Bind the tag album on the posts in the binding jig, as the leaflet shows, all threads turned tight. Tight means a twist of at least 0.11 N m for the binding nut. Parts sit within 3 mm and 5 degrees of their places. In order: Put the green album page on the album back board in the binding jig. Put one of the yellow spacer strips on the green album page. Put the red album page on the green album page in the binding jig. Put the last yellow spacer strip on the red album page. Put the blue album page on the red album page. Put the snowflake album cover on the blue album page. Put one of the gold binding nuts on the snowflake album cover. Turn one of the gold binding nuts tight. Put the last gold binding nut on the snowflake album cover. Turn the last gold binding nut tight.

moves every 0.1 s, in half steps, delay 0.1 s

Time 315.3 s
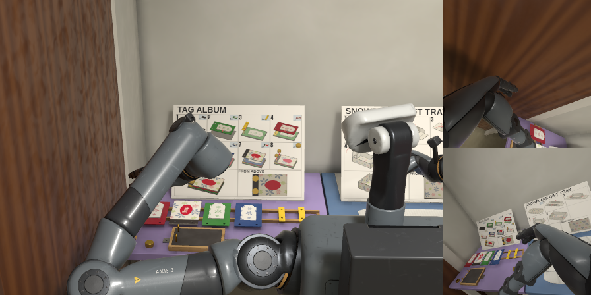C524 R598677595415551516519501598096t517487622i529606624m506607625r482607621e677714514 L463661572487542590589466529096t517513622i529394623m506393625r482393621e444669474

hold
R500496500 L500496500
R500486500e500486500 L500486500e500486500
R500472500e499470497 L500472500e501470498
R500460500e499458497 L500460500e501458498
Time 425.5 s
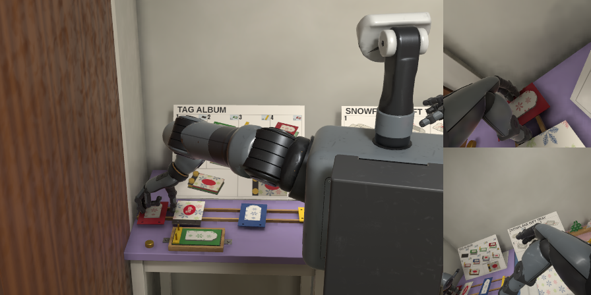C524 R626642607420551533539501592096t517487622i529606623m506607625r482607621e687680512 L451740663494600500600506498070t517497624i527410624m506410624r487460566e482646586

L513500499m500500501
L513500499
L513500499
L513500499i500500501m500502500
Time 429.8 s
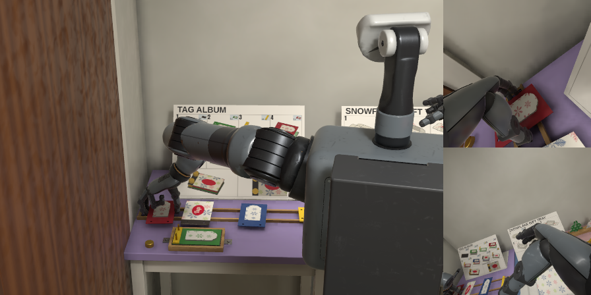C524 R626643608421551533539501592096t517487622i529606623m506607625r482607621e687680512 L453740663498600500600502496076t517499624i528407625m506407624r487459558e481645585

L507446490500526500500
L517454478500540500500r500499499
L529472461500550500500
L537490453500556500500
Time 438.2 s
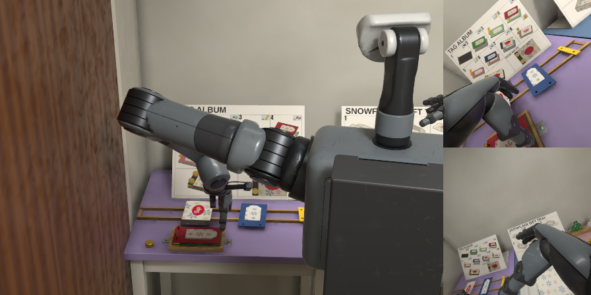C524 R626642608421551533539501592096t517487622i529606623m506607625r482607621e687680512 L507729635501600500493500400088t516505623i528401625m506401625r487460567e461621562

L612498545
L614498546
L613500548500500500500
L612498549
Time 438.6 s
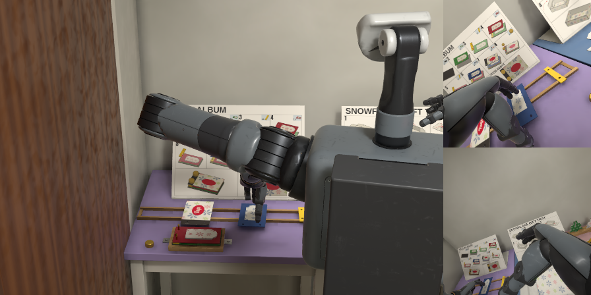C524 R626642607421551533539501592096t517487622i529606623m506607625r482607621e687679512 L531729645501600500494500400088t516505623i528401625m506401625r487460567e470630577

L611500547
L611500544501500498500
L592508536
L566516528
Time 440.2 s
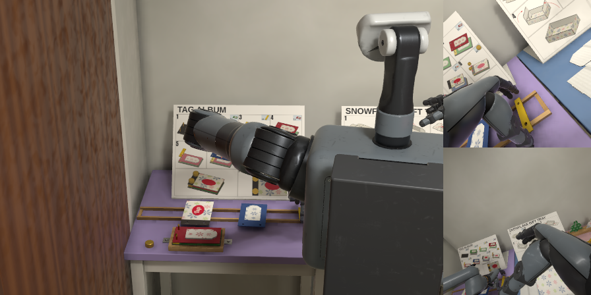C524 R626642608421551533539501592096t517487622i529606623m506607625r482607621e687679512 L559740656501600500494500400088t516505623i528401625m506401625r487460567e491645592

L500512500500498500500
L500508500
L500504500
hold
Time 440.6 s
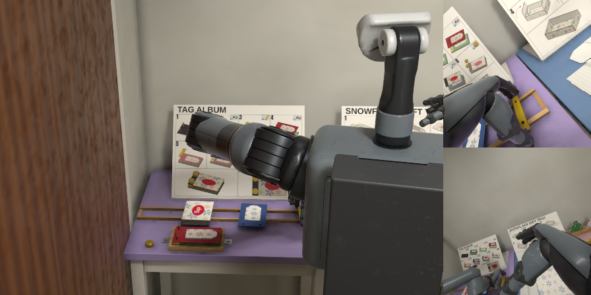C524 R626642608421551533539501592096t517487622i529606623m506607625r482607621e687679512 L559742656501600500494500400088t516505623i528401625m506401625r487460567e491646592

hold
Lt500493500i500505500m500505500
Lt500488500i499511500m500511500
Lt500494500i499511500m500511500
L500500500t500499500i500498500m500501500
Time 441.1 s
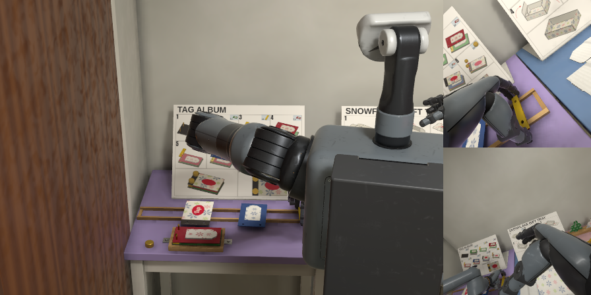C524 R626642608421551533539501592096t517487622i529606623m506607625r482607621e687679512 L559742656501600500494500400076t516500623i528408625m506408625r487460567e491646592

Lt501494501i500498500m500499500
Lt501488501i500500501m500501500r500500497
Li500504500m500503500
Lt500492501m500505500r500500497
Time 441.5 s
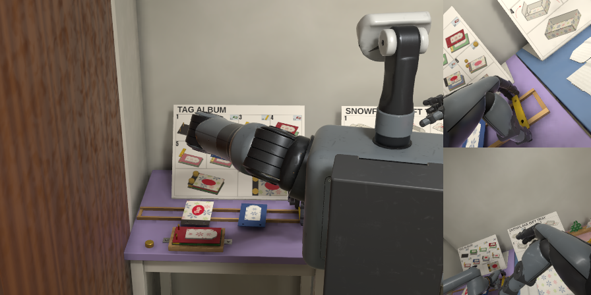C524 R626642607421551533539501592096t517487622i529606623m506607625r482607621e687679512 L559742656501600500494500400076t517497624i528405625m506405625r487460564e491646592

Lr500500497
Lr500500497
hold
Lr500500497
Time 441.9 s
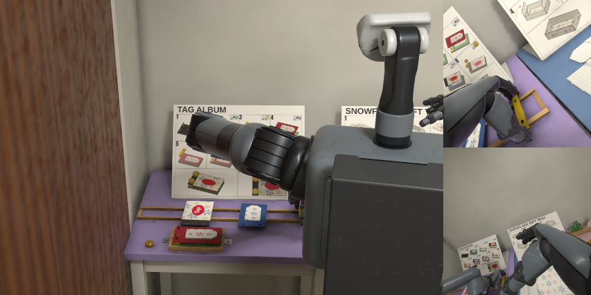C524 R626642607421551533539501592096t517487622i529606623m506607625r482607621e687679512 L559742656501600500494500400076t516498624i528406625m506406625r487460561e491646592

hold
L500488500t501490500i500505501m500505500r500499497
L500468500500498500500t501489500
L492452497500488500500m500506500r500499498e490472500
L480448491499474502500r500499499e487468498
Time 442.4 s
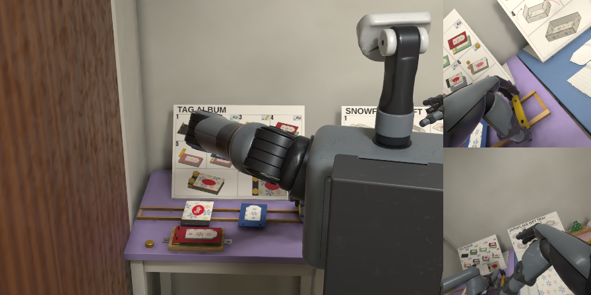C524 R626642608420551533539501592096t517487622i529606623m506607625r482607621e687680512 L559737656501600500496500400075t517497624i528405625m506406625r487459558e490643592

L464460485499462502500i500506501r500499499
L446480480500452500500t501489501i499508501r500499499
L435494478500444500500t501490500i499510500m500503499
L435500478499442502500
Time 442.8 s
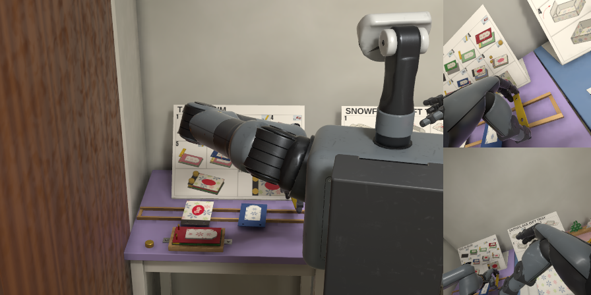C524 R626642607420551533539501592096t517487622i529606623m506607625r482607621e687679512 L550730653501600501527501404070t516495624i528405625m506412625r486458557e486640590

L437502479499442502500
L443502481499442502500
L446502480499442502500
L446502480499440502500
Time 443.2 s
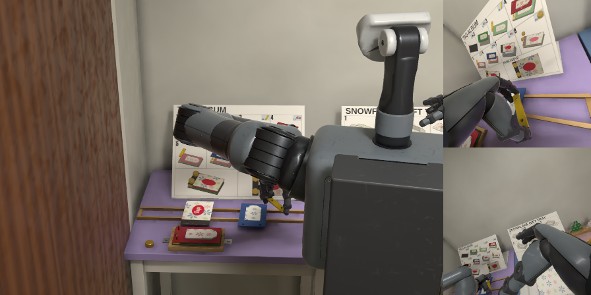C524 R626642607420551533539501592096t517487622i529606623m506607625r482607621e687679512 L536730649500600501565501424070t516496624i528405624m506414624r486458556e484640589

L446502480499440502500
L449502482499440502500
L451502483499440502500
L451502483500442500500
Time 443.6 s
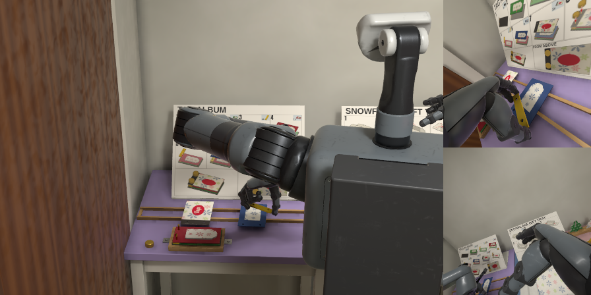C524 R626642607421551533539501592096t517487622i529606623m506607625r482607621e687679512 L525730645499600501591501460070t516496624i528405624m506414624r486458556e484642588

L451500483500442500500
L449500482499440502500
L451500483499440502500
L451500483500442500500
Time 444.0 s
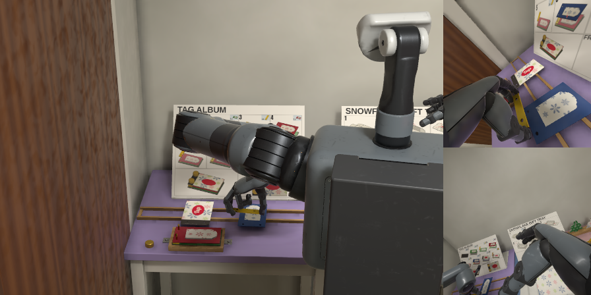C524 R626642607421551533539501592096t517487622i529606623m506607625r482607621e687679512 L514730641498600500600502503070t516496624i528405624m506414624r486458556e483644587

L451500483500442500500
L449500482499442502500
L449500482499442502500
L448500484500442500500
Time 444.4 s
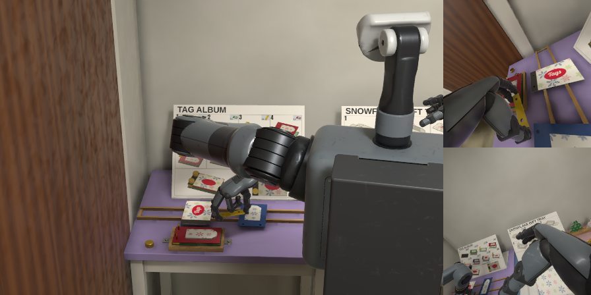C524 R626642607421551533539501592096t517487622i529606623m506607625r482607621e687679512 L503730638497600499589503546070t516496624i528405624m506414624r486458556e481646585

L446500483500442500500
L445500482500442500500
L440500481500442500500
L439500480500444500500
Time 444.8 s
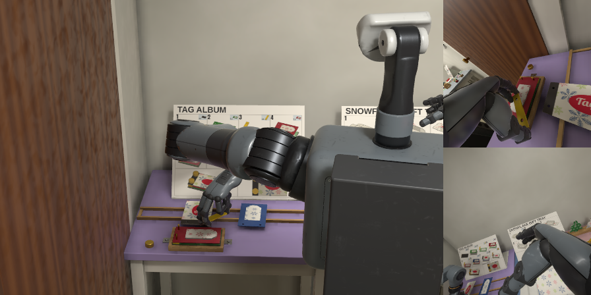C524 R626642608421551533539501592096t517487622i529606623m506607625r482607621e687679512 L492730634497600499561503579070t516496624i528405624m506414624r486458556e478648582

L435500478500444500500
L431500477500444500500
L433500478500450500500
L437500479500460500500
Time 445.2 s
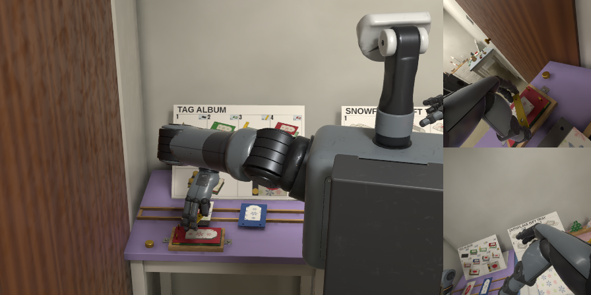C524 R626642608420551533539501592096t517487622i529606623m506607625r482607621e687679512 L477730629497600497523503597070t516496624i528405624m506414624r486458556e473648578

L451502483500474500500
L466508489500488500500
L485510494
L495506497
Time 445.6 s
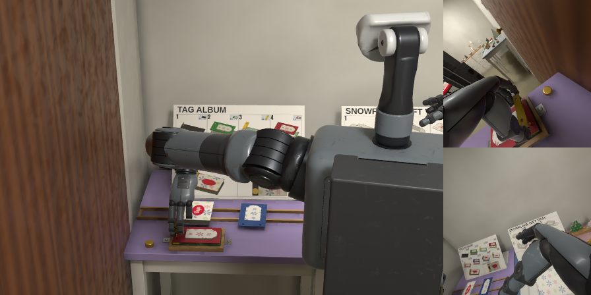C524 R626642607421551533539501592096t517487622i529606623m506607625r482607621e687679512 L468732626498600497506503600070t516496624i528405624m506414624r486458556e471649576

hold
L500500500
hold
L502500501501496498500
L504502505501490496500
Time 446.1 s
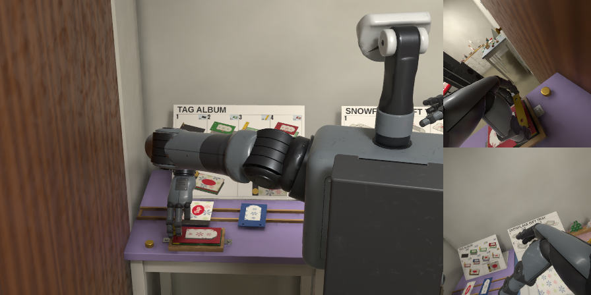C524 R626642607421551533539501592096t517487622i529606623m506607625r482607621e687679512 L467732626498600497506503600070t516496624i528405624m506414624r486458556e472649576

L503504507501488496500
L502506504499490497500
L501506503
L502506501
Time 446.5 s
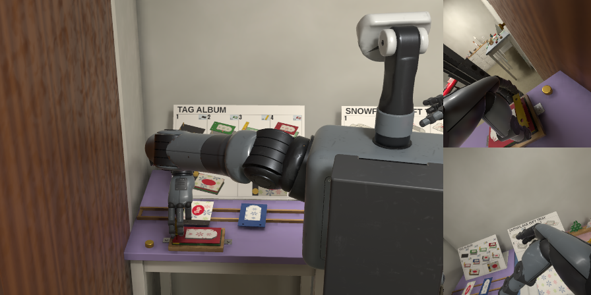C524 R626642608421551533539501592096t517487622i529606623m506607625r482607621e687679512 L468733627501600497499503600070t516496624i528405624m506414624r486458556e473651577

L500506500
L500506500
L500506500
L500506500
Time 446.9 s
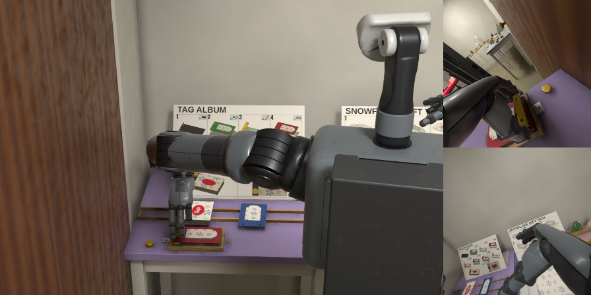C524 R626642607421551533539501592096t517487622i529606623m506607625r482607621e687679512 L468734627501600497499503600070t516496624i528405624m506414624r486458556e474651577

L498506499
hold
hold
Lt502490500i499511501
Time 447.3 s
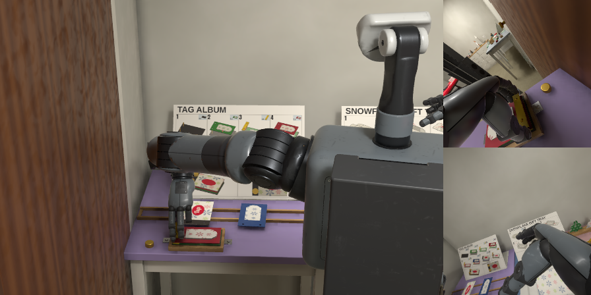C524 R626642607421551533539501592096t517487622i529606623m506607625r482607621e687679512 L468735627501600497499503600070t516496623i528405624m506414624r486458556e474652577

hold
L500504500
L500510500
L500514500
L500512500
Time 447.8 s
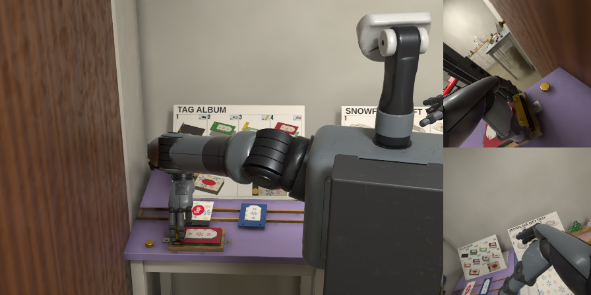C524 R626642607421551533539501592096t517487622i529606623m506607625r482607621e687679512 L468737627501600497499503600070t517496623i528405624m506414623r486458556e475653578

L500510500
hold
hold
L499502502500500500500
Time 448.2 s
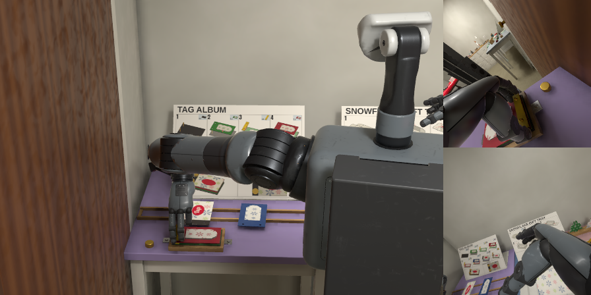C524 R626642607420551533539501592096t517487622i529606623m506607625r482607621e687679512 L468737627501600496498504600070t517496623i528405624m506414623r486458556e475653578

hold
hold
hold
L500500500500500500500
hold
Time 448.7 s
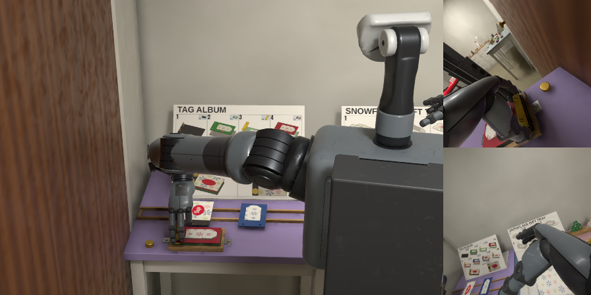C524 R626642607420551533539501592096t517487622i529606623m506607625r482607621e687679512 L468737627501600496498504600070t517496623i528405624m506414623r486458556e476653578

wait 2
Li499510501m500500501
Lt501495500i499505500
Lt500501500i500499500m500500499
Lm500499500
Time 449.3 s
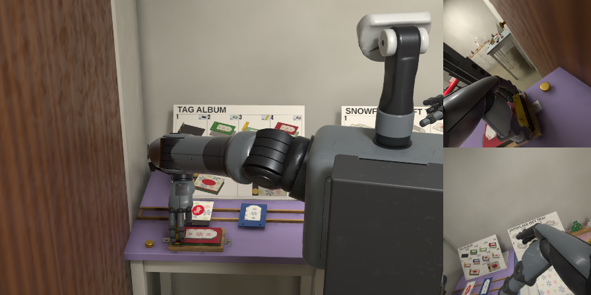C524 R626642607421551533539501592096t517487622i529606623m506607625r482607621e687679512 L468737627501600496498504600071t517497623i528404624m506414624r486458556e476653578

Lt500502500i500498500m500497499
Lt500502500i500498500m500496500
Lt500503500i500497500m500495500
Lt500508500i500496501m500489501r500501504
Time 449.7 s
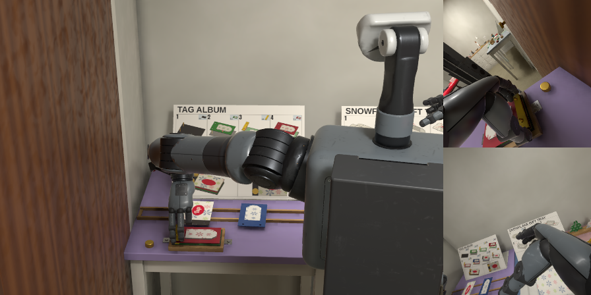C524 R626642607421551533539501592096t517487622i529606623m506607625r482607621e687679512 L468737627501600496498504600077t516499623i528401624m506411623r486458556e476653578

Lt500507500m500488501r500501505
Li500501500m500488501r500501505
Li500503500m500496500r500501506
Lt501500500m500501500r500501505
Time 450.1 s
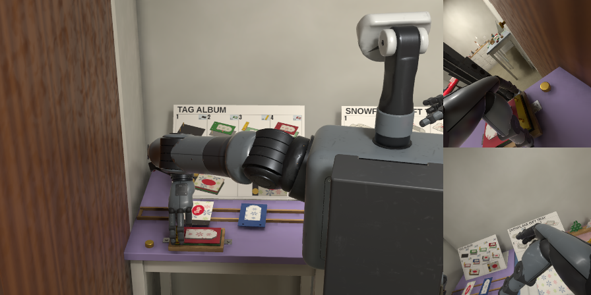C524 R626642608421551533539501592096t517487622i529606623m506607625r482607621e687679512 L468737627501600496498504600090t516506623i528401625m506398624r487459562e476653578

Lr500501504
Lr500500502
hold
Lt500499500r500500501
L500488500503500499500t500500501
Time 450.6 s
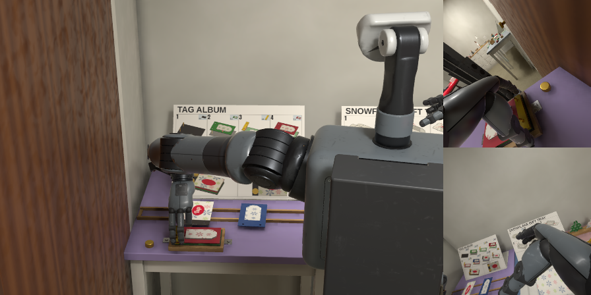C524 R626642608421551533539501592096t517487622i529606623m506607625r482607621e687679512 L468737627501600496498504600088t517506623i528401625m506401624r487460566e476653578

L500472500504502501500
L513460506509512504500
L536458515518526510500
L553462522531536519500
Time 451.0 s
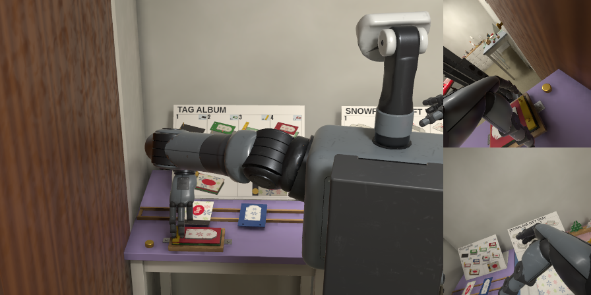C524 R626642607421551533539501592096t517487622i529606623m506607625r482607621e687679512 L471730629498600504508496600089t517506624i528401625m506401624r487460567e470647575

L559470523542542526500
L559476523549544531500
L556480521551544532500
L556482521547546534500
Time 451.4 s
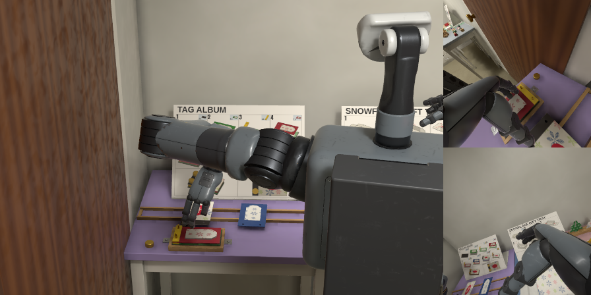C524 R626642607420551533539501592096t517487622i529606623m506607625r482607621e687679512 L483724636484590541543469584089t517506624i528401625m506401624r487460567e465638570

L559484523542548538500
L563488531526554537500
L566496538504556534500
L565504539478556529500
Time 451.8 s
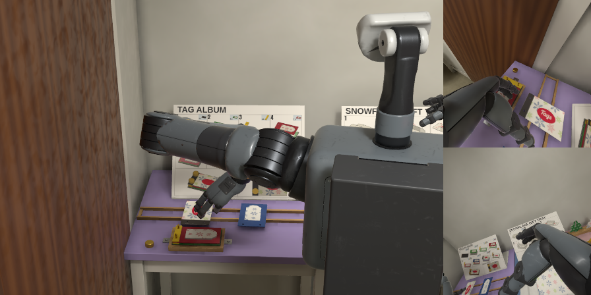C524 R626642607421551533539501592096t517487622i529606623m506607625r482607621e687679512 L497721643485575564580470553088t517506624i528401625m506401624r487460567e469639575

L559512538458552522500
L553516539447548514500
L552520538439546507500
L553520539439546504500
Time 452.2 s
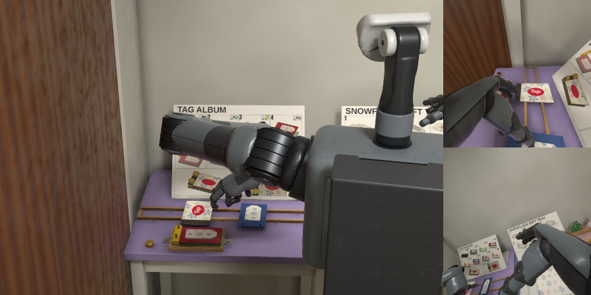C524 R626642607421551533539501592096t517487622i529606623m506607625r482607621e687679512 L509725650495593536597496525088t517506624i528401625m506401624r487460567e479643585

L557520541440546503500
L556524538450542502500
L548528533466536501500
L533532520483526500500
